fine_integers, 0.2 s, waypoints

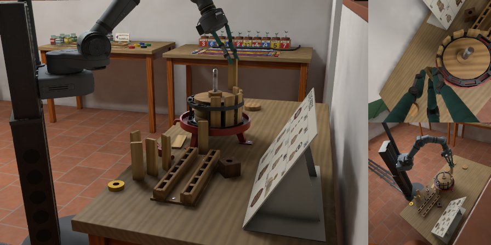R 675 -195 297, 31 -40 -86, -80 -60 -1, 19. Base. Camera 12 -1556 556, 30 90 -32, 95 -33 -2
67535,-19453,29738,25250,-12695,6953,1922,0,0,0

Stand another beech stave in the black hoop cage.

65670,-18984,29538,25381,-12573,6854,842,-11,11,4
